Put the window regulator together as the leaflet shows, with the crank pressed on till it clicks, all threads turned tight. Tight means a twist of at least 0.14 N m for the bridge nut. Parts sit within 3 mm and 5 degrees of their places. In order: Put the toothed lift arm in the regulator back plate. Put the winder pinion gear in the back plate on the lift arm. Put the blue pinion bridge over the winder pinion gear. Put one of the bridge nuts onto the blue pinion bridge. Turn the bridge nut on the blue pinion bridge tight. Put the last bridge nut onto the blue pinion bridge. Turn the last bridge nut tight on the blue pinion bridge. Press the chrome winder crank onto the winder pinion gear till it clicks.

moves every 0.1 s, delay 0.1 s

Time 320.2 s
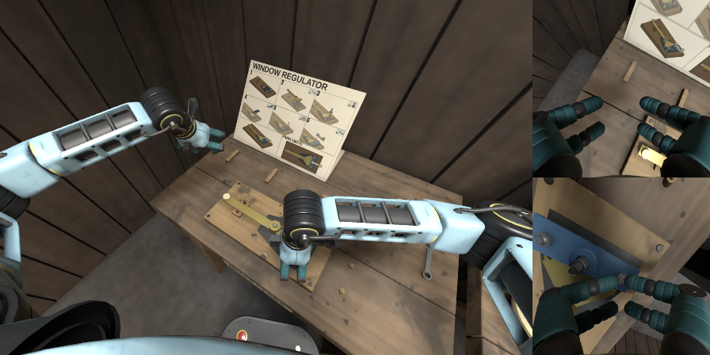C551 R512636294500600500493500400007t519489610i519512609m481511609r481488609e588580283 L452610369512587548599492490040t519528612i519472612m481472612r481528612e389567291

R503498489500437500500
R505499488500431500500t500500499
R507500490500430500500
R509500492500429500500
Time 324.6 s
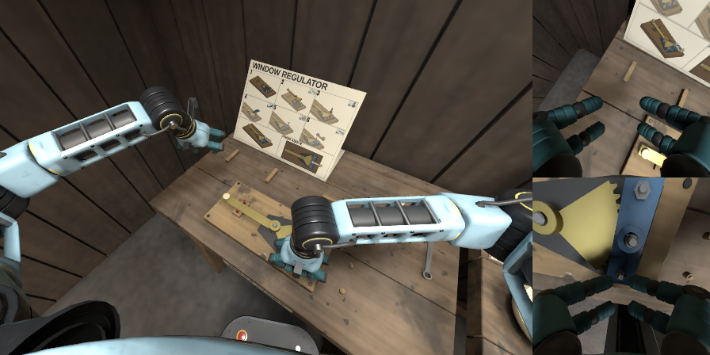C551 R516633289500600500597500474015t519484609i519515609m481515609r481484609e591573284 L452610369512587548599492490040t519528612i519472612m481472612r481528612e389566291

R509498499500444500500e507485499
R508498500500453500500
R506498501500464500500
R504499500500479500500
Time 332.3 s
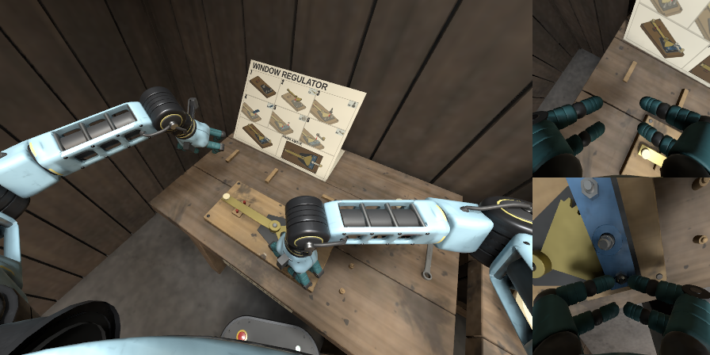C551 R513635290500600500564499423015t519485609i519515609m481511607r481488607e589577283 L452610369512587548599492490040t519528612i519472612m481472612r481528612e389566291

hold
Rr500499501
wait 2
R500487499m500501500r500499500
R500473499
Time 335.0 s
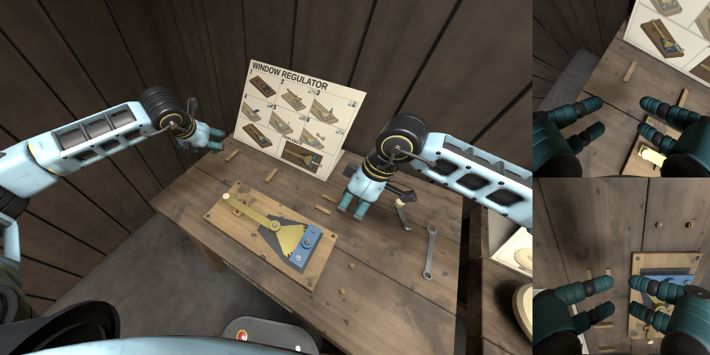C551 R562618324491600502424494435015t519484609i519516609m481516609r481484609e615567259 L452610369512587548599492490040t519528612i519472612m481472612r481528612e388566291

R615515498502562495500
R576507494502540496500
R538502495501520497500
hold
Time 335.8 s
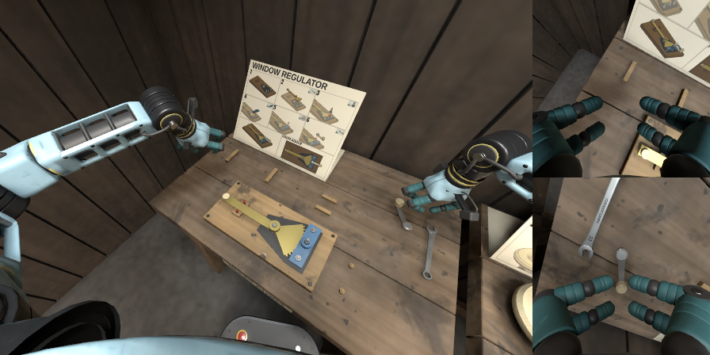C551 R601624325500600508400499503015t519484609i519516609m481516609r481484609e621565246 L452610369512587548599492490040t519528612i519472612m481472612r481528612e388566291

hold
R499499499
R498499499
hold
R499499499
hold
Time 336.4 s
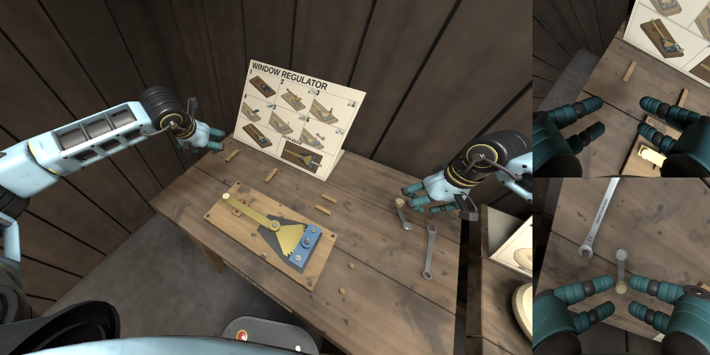C551 R601624325500600508400500503015t519484609i519516609m481516609r481484609e621565246 L452610369512587548599492490040t519528612i519472612m481472612r481528612e388566291

hold
R500508499t500490502i500511502m500510502r500489502
R500518499501501499500
R500528499t500491501
R500533499m500505501
R500530500i500502500
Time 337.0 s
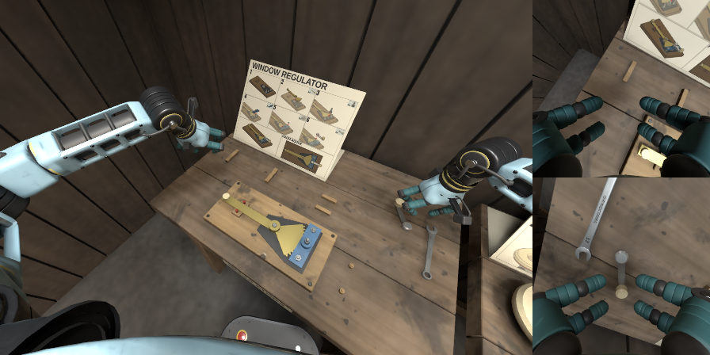C551 R601629325501600508400500504033t519475611i519525611m481524610r481475611e621567246 L452610369512587548599492490040t519528612i519472612m481472612r481528612e388566291

R499524499
R500513499
hold
hold
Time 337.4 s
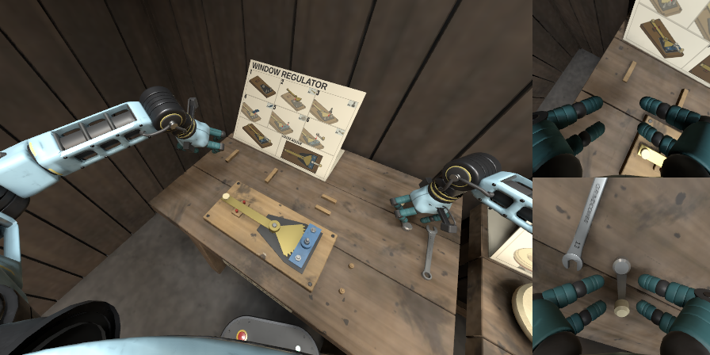C551 R601638325501600508400500504037t519474611i519526611m481526611r481474611e620569247 L452610369512587548599492490040t519528612i519472612m481472612r481528612e388566291

R499500499500500500500
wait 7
R500499499
hold
hold
R499508499
R499517499
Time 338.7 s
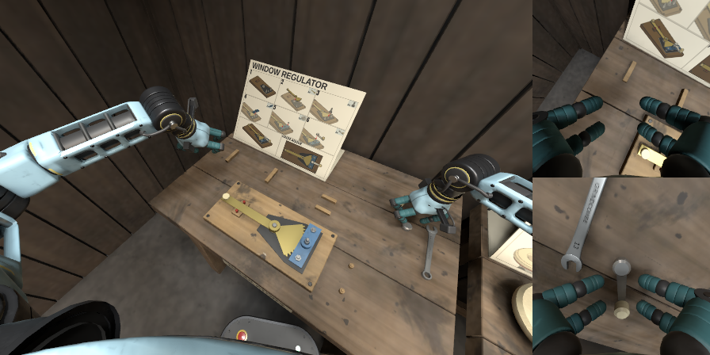C551 R601639325501600508400500504037t519474611i519527611m481526611r481474611e620570247 L452610369512587548599492490040t519528612i519472612m481472612r481528612e388566291

R499522499e497504506
R500520499
R500513499
hold
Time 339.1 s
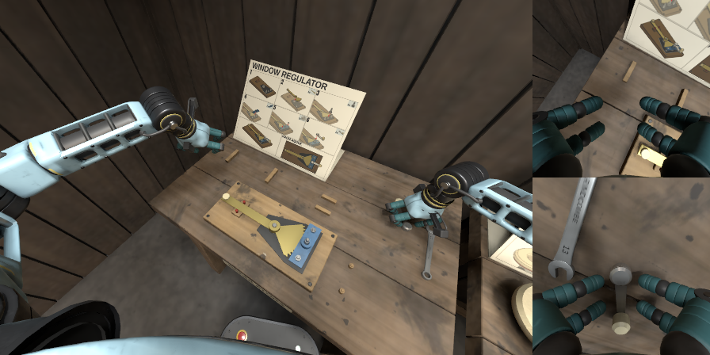C551 R601645325501600508400500504037t519474611i519527611m481526611r481474611e619571248 L452610369512587548599492490040t519528612i519472612m481472612r481528612e388566291

hold
hold
Rt500504498i500497498m500497498r500503498
hold
Rr500503499
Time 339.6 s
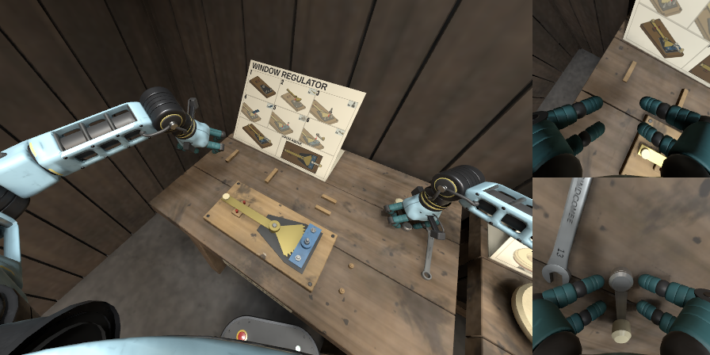C551 R601647325501600508400500504036t519474610i519526611m481526611r481474611e619571249 L452610369512587548599492490040t519528612i519472613m481472612r481528612e388566291

Rt500505500i500496499m500496499r500504499
Rt500505500i500495500m500495500r500505500
Rt500505500i500495500m500495500r500505500
Rt500505500i500495500m500495500r500505500
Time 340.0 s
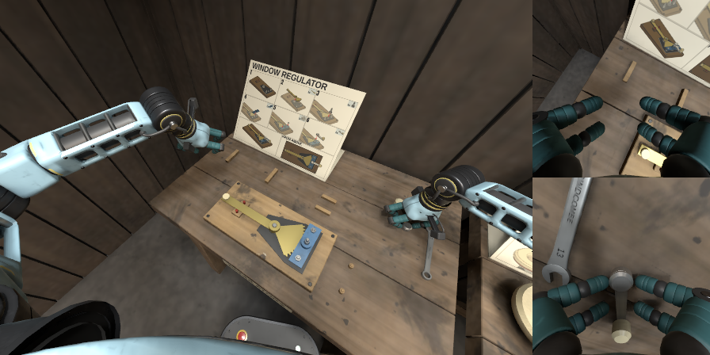C551 R601647325501600508400500504024t519481609i519521609m481521609r481479609e619571249 L452610369512587548599492490040t519528612i519472612m481472612r481528612e388566291

Rt500499500i500500499m500495500r500505500
Rt500499500i500501500m500495500r500505500
Rm500495500r500505500
Rm500495500r500505500
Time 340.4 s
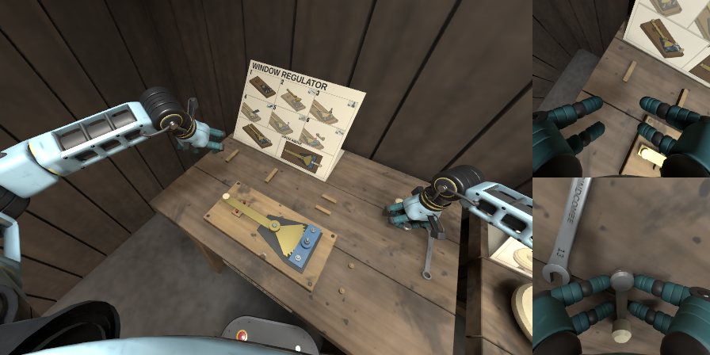C551 R601647325501600508400500504024t519481609i519521609m481516609r481484609e619571249 L452610369512587548599492490040t519528612i519472612m481472612r481528612e388566291

Rm500495500r500505500
Rm500495500r500505500
Rm500495500r500505500
Rm500500501r500505500
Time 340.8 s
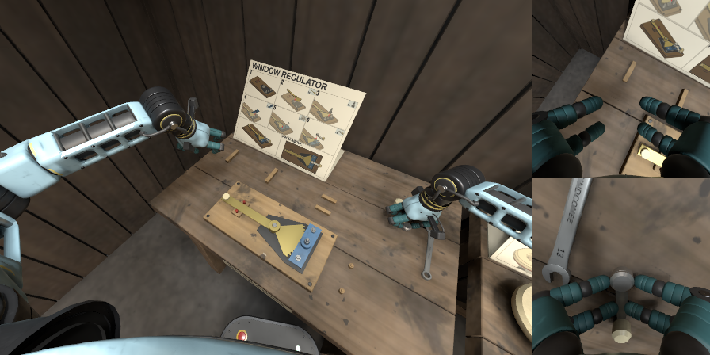C551 R601647325501600508400500504025t519481609i519522610m481511609r481489609e619571249 L452610369512587548599492490040t519528612i519472612m481472612r481528612e388566291

Rt500504497i500493496m500495496r500506496
Rt500512492i500482488m500484486r500515486
Rt500517486i500475477m500477475r500522475
Rt500517485i500475475m500475471r500524471
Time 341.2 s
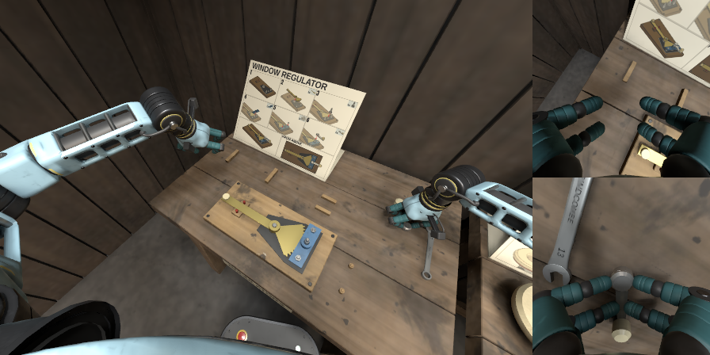C551 R601647325501600508400500504020t519483608i519519609m481510609r481491610e619571249 L452610369512587548599492490040t519528612i519472612m481472612r481528612e388567291

Rt500516487i500475477m500482481r500519480
Rt500515489i500478480r500518482
Rt500516487i500477479m500481481r500519480
hold
hold
R500500499
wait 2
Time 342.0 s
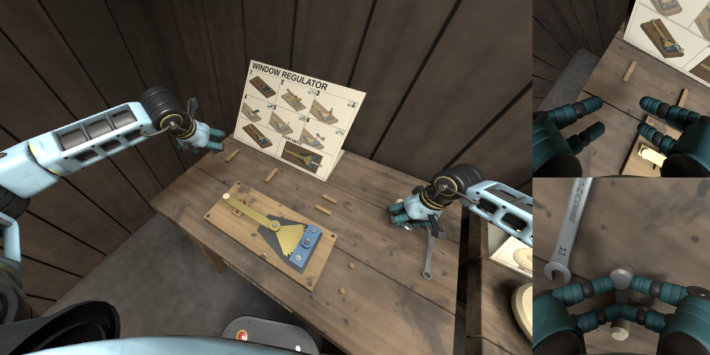C551 R601646325501600508400501504016t519485607i519517607m481504605r481495606e619571249 L452610369512587548599492490040t519528612i519472612m481472612r481528612e388567291

hold
R500499499
hold
Rm500482480r500519479
Rm500483480r500518479
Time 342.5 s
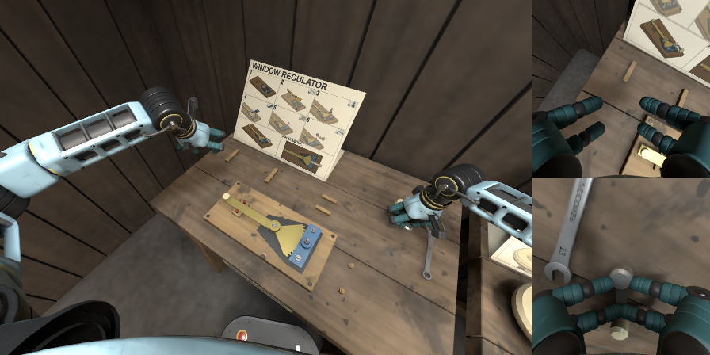C551 R601646325501600508400500504016t519485607i519516607m481504605r481495606e619571249 L452610369512587548599492490040t519528612i519472612m481472612r481528612e388566291

Rt500512492i500482487m500488487r500513486
Rt500504498i500494497m500498497r500502497
Rt500499500i500501500m500505500r500495500
Rt500496500i500503500m500507500r500493500
Rt500494500i500505500m500510501r500490501
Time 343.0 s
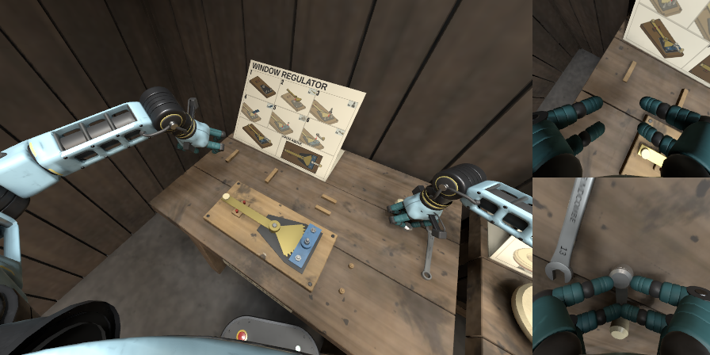C551 R601646325501600508400500504017t519484607i519518607m481506605r481494606e619571249 L452610369512587548599492490040t519528612i519472612m481472612r481528612e388566291

Rt500488505i500511505m500519504r500480504
Rt500490505i500511506m500517504r500483504
Rt500496503i500505504m500513504
Ri500500499
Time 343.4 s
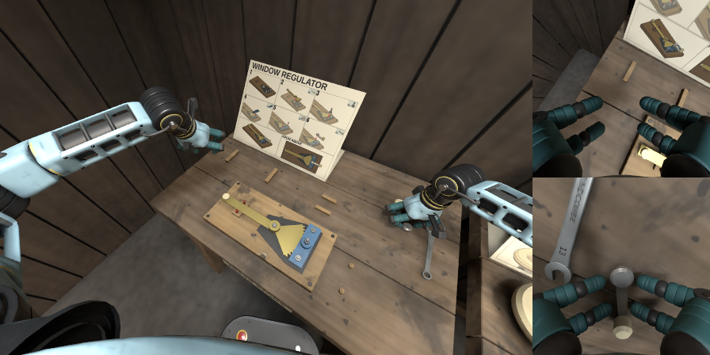C551 R601646325501600508400500504037t519474611i519526611m481522608r481478609e619571249 L452610369512587548599492490040t519528612i519472612m481472612r481528612e388566291

Rt500501499i500498498r500498501
Rm500502501
hold
Rm500501500
hold
Rr500500501
hold
R500497499
R500488499
R499480499499501501500r500500499
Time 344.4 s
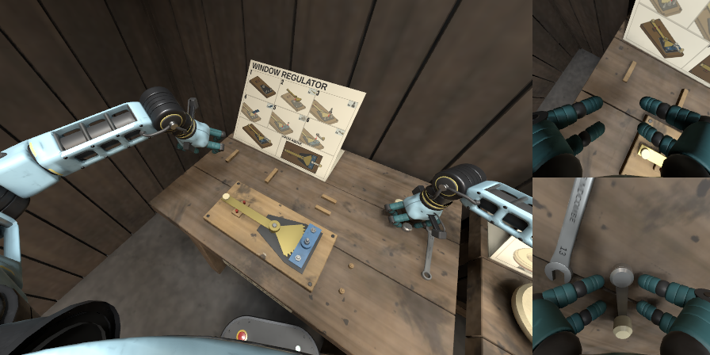C551 R601646325501600508400500504036t519474611i519526610m481526611r481474611e619571248 L452610369512587548599492490040t519528612i519472612m481472612r481528612e388566291

R499481498497501501500
R499487498496501501500
hold
hold
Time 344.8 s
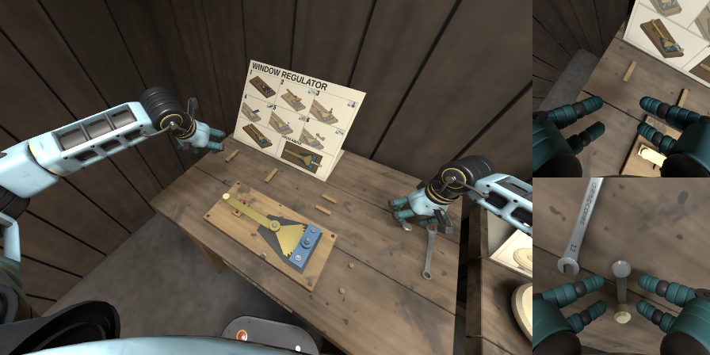C551 R601640325500600506400500505036t519474611i519526610m481526610r481474610e620570249 L452610369512587548599492490040t519528612i519472612m481472612r481528612e388567291

R500499499499500500500
hold
hold
hold
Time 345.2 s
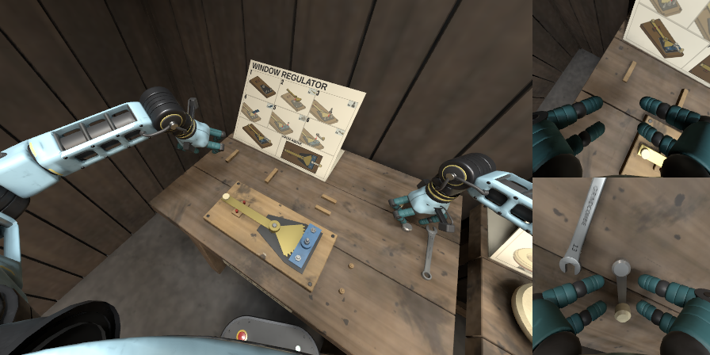C551 R601640324500600504400499505036t519474611i519526610m481526610r481474610e619570249 L452610369512587548599492490040t519528612i519472612m481472612r481528612e388566291

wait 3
R499508498500499500500
R499516498500498500500
R499520498
R499518498
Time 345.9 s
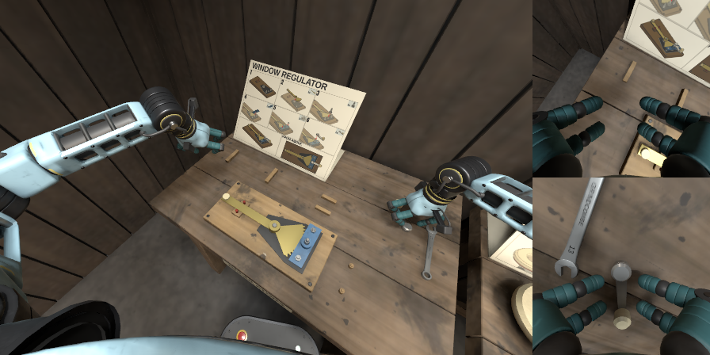C551 R601643324500600504400499504036t519474611i519526610m481526610r481474610e619570249 L452610369512587548599492490040t519528612i519472612m481472612r481528612e388566291

R500512499
hold
R499501499
hold
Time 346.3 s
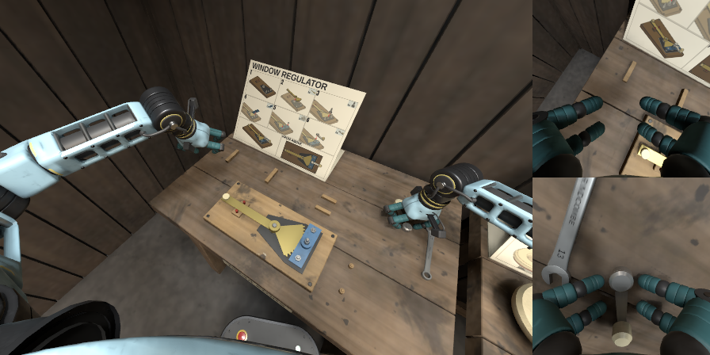C551 R601647324500600504400499503036t519474611i519526610m481526610r481474610e618572250 L452610369512587548599492490040t519528612i519472612m481472612r481528612e388566291

hold
R500499499t500503499i500496499m500496499r500504499
hold
Rt500503499
Rt500504499i500494499m500496499r500506499
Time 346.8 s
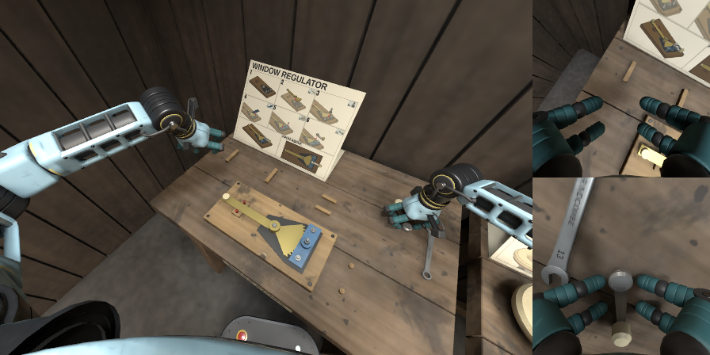C551 R601647324500600504400499503032t519476610i519524610m481524610r481476610e618572250 L452610369512587548599492490040t519528612i519472612m481472612r481528612e388566291

Rt500506499m500494499
Ri500495500r500505500
Rt500503500i500499500m500495500r500505500
Rt500499500m500495500r500505500
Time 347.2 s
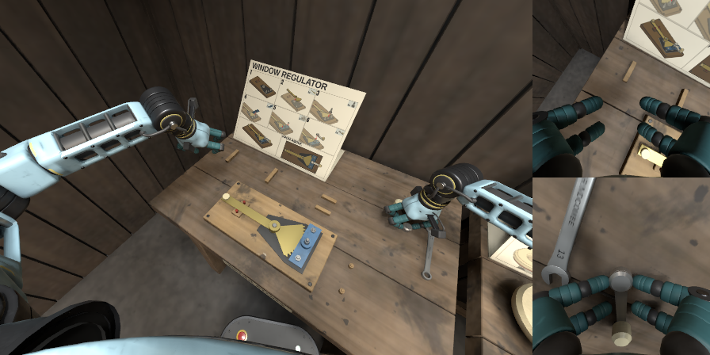C551 R601647324500600504400499503023t519481609i519519610m481518609r481482609e618572250 L452610369512587548599492490040t519528612i519472612m481472612r481528612e388566291

Ri500500499m500495500r500505500
Rm500495500r500505500
Rm500495500r500505500
Rm500495500r500505500
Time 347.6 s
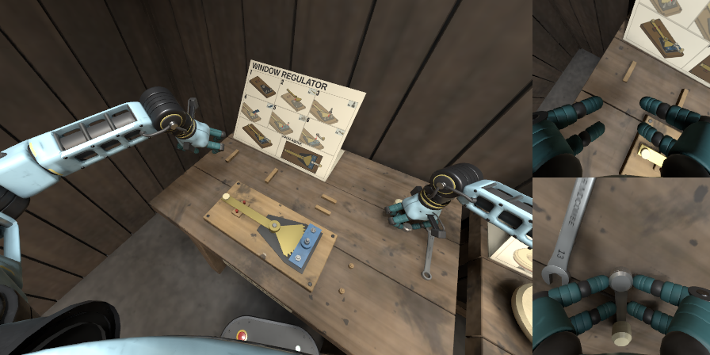C551 R601647324500600504400499504024t519479609i519520609m481513609r481488609e618572250 L452610369512587548599492490040t519528612i519472612m481472612r481528612e388566291

Rm500495500r500505500
Rm500495500r500505500
Rt500504498i500494497m500495496r500505496
Rt500511492i500483488m500485486r500515486
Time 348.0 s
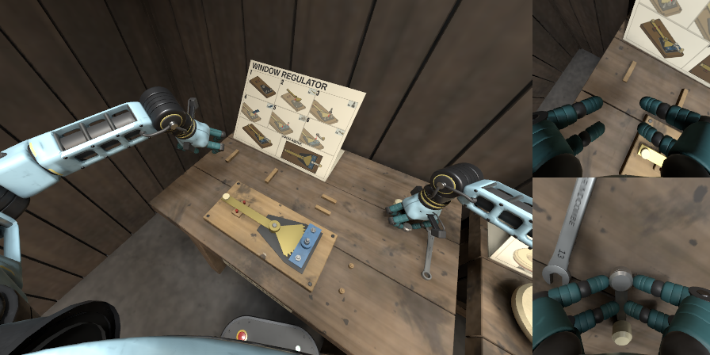C551 R601647324500600504400499504025t519479609i519520609m481510610r481490610e619572250 L452610369512587548599492490040t519528612i519472612m481472612r481528612e388566291

Rt500517486i500476478m500478475r500523475
Rt500517485i500475476m500476471r500525471
Rt500516487
Ri500477478
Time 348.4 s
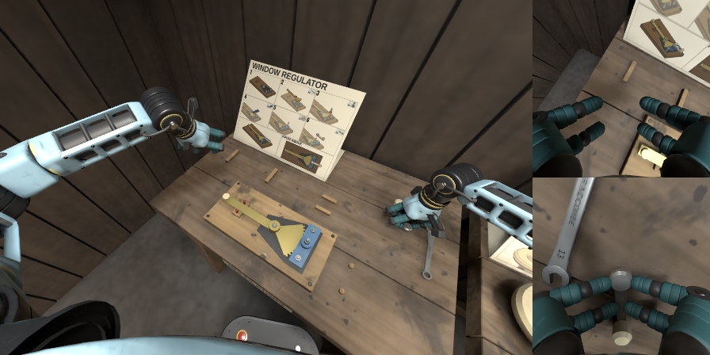C551 R601647324500600504400500504017t519483607i519516607m481510610r481490610e619572250 L452610369512587548599492490040t519528612i519472612m481472612r481528612e388566291

Rt500514488i500480482r500525469
R500503499501500500500i500480483
hold
hold
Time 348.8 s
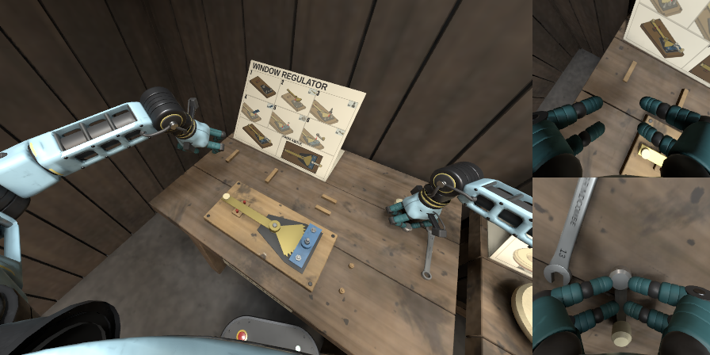C551 R601647324500600503400500504015t519484607i519515606m481510610r481490610e619572250 L452610369512587548599492490040t519528612i519472612m481472612r481528612e389567292

R500492499501495500500
R499481498500489500500m500476470r500525468
R495470498500478499500
R489466495500468498500
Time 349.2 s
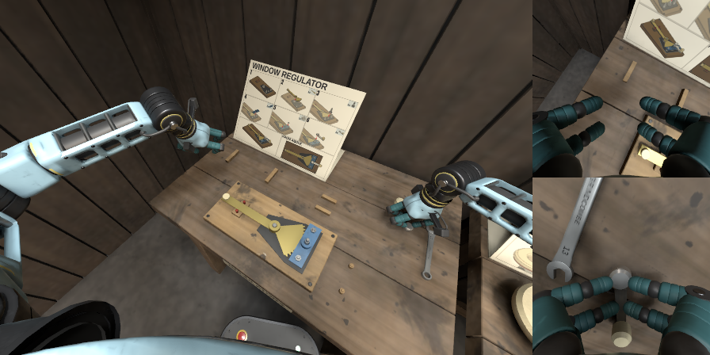C551 R600644324500600504400500498015t519484607i519515606m481510610r481490610e619571249 L452610369512587548599492490040t519528612i519472612m481472612r481528612e388566291

R483468494500461498500
R480472493499458499500
R478477492499457499500
R476481492499457499500
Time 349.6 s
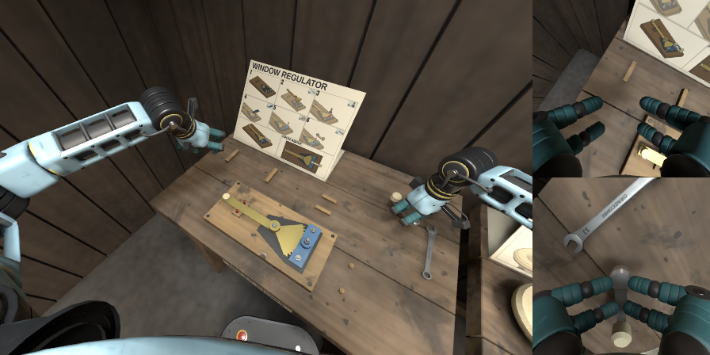C551 R596633322500600504410502456015t519484607i519515606m481510610r481490610e620568248 L452610369512587548599492490040t519528612i519472612m481472612r481528612e388566291

R475483491499457499500
R473485490499457499500t500514489i500479484m500476469r500525467
R472487490499457499500e498494508
R472488490499457499500e498495508
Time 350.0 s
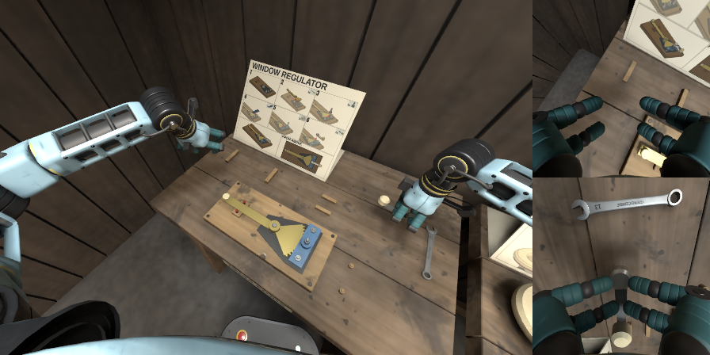C551 R587627319500600503445502416015t519484607i519515606m481510610r481490610e620567249 L452610369512587548599492490040t519528612i519472612m481472612r481528612e388566291

R471490490499457499500
R471491489499457499500
R470492489499457499500
R470493489498457500500
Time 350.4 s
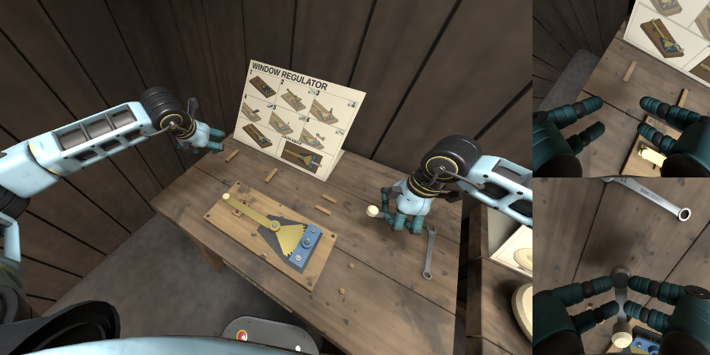C551 R575623316501600502502502400015t519484607i519515607m481510610r481490610e619565252 L452610369512587548599492490040t519528612i519472612m481472612r481528612e388566291

R470494489498457500500
R470494489499457500500t500514490m500476467r500524467
R470495489499457500500
R470496489499456500500
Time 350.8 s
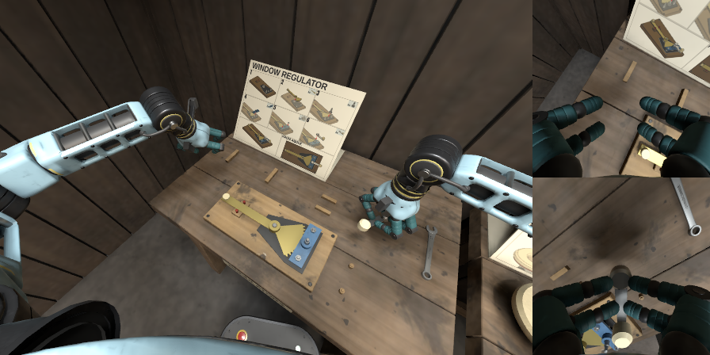C551 R566621312501600501547500412015t519484607i519515607m481510610r481490610e617566256 L452610369512587548599492490040t519528612i519472612m481472612r481528612e388566291

R470497489499457500500
R470498489499457500500
R469498489499457500500
R469499489498457501500e488500519
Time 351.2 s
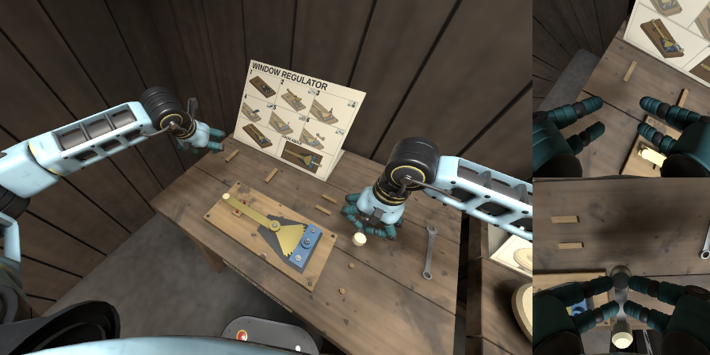C551 R554620308502600500589499454015t519484607i519515607m481510610r481490610e614567263 L452610369512587548599492490040t519528612i519472612m481472612r481528612e388566291

R470500489498457501500e487499519
R470501489498457501500
R471501489499457501500
R471502490499457501500t500513491m500476466
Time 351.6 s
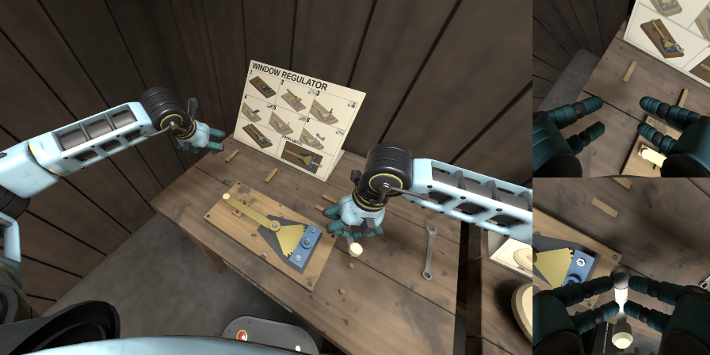C551 R545621305502600499600498500015t519484607i519515608m481510610r481490610e610567268 L452610369512587548599492490040t519528612i519472612m481472612r481528612e388567291

R472504490499457501500
R473505490499457501500
R476506491499458501500
R479508492498461501500
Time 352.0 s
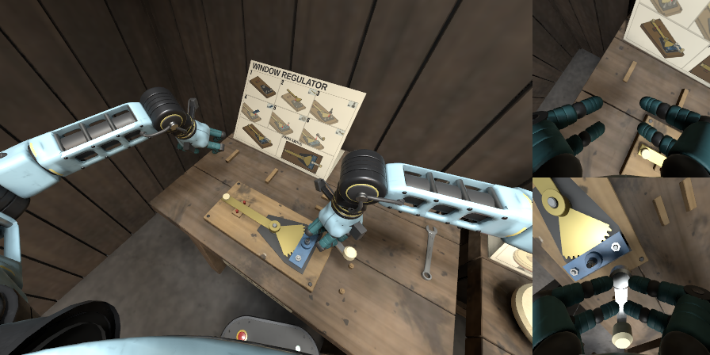C551 R534622302502600498586499551015t519484607i519515608m481510610r481490610e604569274 L452610369512587548599492490040t519528612i519472612m481472612r481528612e388567291

R484510493499469501500
R488511495499479501500
R493507496500489501500
R497503498
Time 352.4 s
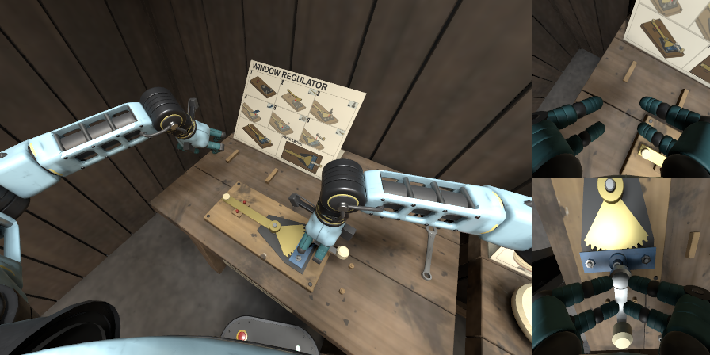C551 R528626300502600497559501581015t519484607i519515608m481510610r481490610e600570278 L452610369512587548599492490040t519528612i519472612m481472612r481528612e389567291

hold
hold
R501499499500500500500
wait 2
Rt500513492m500476465r500524466
hold
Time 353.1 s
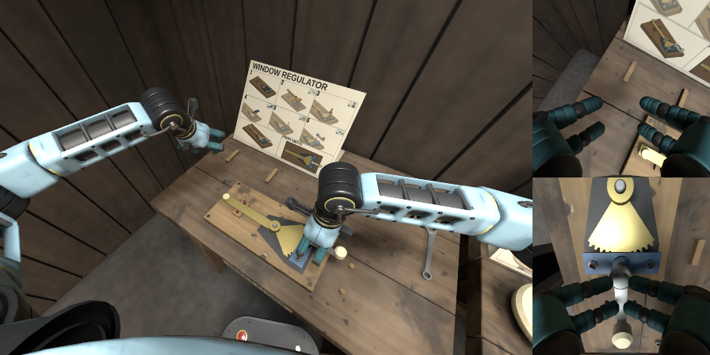C551 R527626299502600497556501583015t519484607i519515608m481510610r481490610e599571278 L452610369512587548599492490040t519528612i519472613m481472612r481528612e388567291

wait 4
R501500499
hold
hold
R501500499501500500500
R501501499504500501500
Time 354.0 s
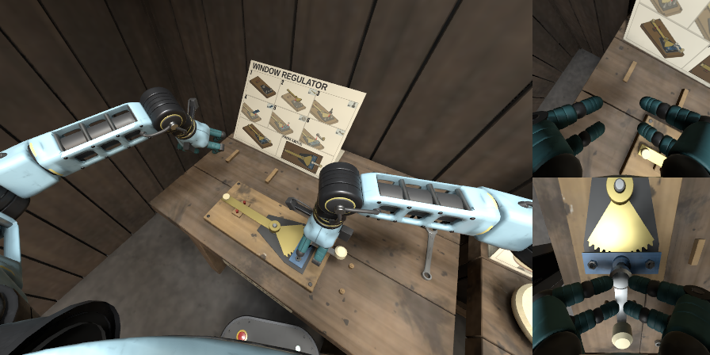C551 R527627299502600497556501583015t519484607i519515608m481510610r481490610e599571278 L452610369512587548599492490040t519528612i519472612m481472612r481528612e388567291

R501503499505500502500
R501505499504500502500
R501506498
R501508498501500500500i500479483m500476464r500524465
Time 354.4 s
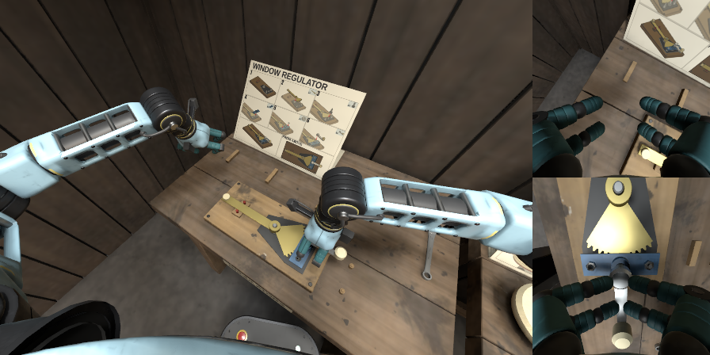C551 R527627300500600502556499583015t519484607i519515608m481510610r481490610e601571277 L452610369512587548599492490040t519528612i519472612m481472612r481528612e389567291

R501507498
R501499499500500500500
R502497498
hold
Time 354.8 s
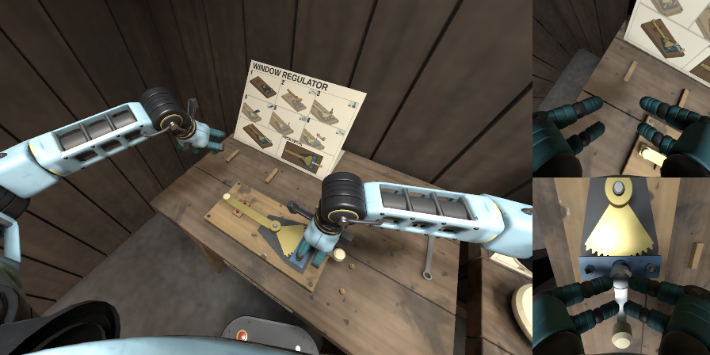C551 R527629300499600503556498583015t519484607i519515608m481510610r481490610e601572276 L452610369512587548599492490040t519528612i519472612m481472612r481528612e389567291

hold
hold
Rt500512493m500477463
hold
